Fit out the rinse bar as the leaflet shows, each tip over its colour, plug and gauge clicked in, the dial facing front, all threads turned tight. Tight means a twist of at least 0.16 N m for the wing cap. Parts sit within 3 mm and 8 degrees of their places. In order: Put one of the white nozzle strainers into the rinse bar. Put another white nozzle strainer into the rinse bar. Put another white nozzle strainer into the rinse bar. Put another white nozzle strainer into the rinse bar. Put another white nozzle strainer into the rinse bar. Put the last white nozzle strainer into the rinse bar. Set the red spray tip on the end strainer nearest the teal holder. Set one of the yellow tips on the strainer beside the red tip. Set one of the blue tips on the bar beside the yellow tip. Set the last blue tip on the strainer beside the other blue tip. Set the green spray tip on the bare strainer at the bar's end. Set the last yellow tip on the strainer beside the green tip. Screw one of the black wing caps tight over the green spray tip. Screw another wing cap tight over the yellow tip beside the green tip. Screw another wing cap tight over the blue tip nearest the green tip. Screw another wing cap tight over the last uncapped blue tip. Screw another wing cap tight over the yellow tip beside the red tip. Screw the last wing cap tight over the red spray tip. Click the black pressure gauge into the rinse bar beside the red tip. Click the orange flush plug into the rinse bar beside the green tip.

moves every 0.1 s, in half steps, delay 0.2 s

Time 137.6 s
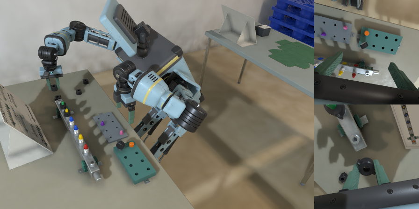C537 R374718555499600500410500457033e392662631 L479687474500600500553500415110e544659442

R556478406498386500500e515496411
R556482404498386500500e520498409
R558482404498384500500e526500408
R558484406498384500500e532502407
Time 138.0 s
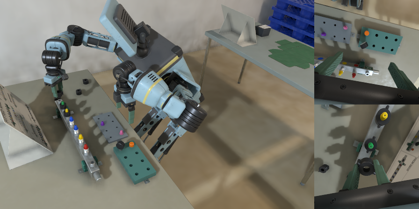C537 R387713535500600500473500404033e393662612 L479687474500600500553500415110e544659442

R558484404498384500500
R556488406498386500500
R554492408498388500500
R545498426498400500500
